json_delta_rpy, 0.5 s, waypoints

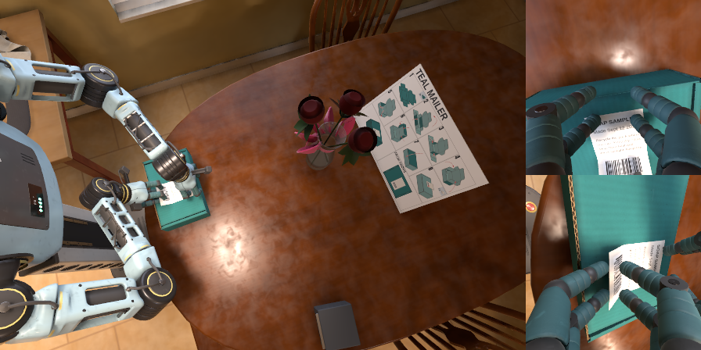R 267 0 850, 46 1 -89, 89 0 46, 11, tips 18 -13 131, 19 14 131, -19 14 130, -19 -11 131. L 384 -4 842, 7 -2 -100, -20 -98 1, 36, tips 19 26 131, 19 -26 131, -19 -22 131, -19 29 132. Base. Camera 505 -310 1825, 11 24 -96, 93 -37 1

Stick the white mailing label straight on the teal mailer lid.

{"right": {"position": {"x": -7.6, "y": 0.8, "z": 3.0}, "rotation": {"roll": 0.1, "pitch": 0.4, "yaw": 0.2}, "grip": 0.14, "thumb": {"thumb_x": 0.0, "thumb_y": -3.2, "thumb_z": 0.9}, "index": {"index_x": 0.0, "index_y": 1.1, "index_z": 1.0}, "middle": {"middle_x": 0.0, "middle_y": 1.2, "middle_z": 0.9}, "ring": {"ring_x": 0.0, "ring_y": -5.5, "ring_z": -0.1}}, "left": {"position": {"x": 2.4, "y": 2.0, "z": -8.6}, "rotation": {"roll": 0.2, "pitch": -1.2, "yaw": 0.2}, "thumb": {"thumb_x": 0.0, "thumb_y": -0.1, "thumb_z": 0.0}, "index": {"index_x": 0.0, "index_y": -0.5, "index_z": 0.0}, "middle": {"middle_x": 0.0, "middle_y": -10.5, "middle_z": 2.0}, "ring": {"ring_x": 0.0, "ring_y": -2.6, "ring_z": 0.5}}}
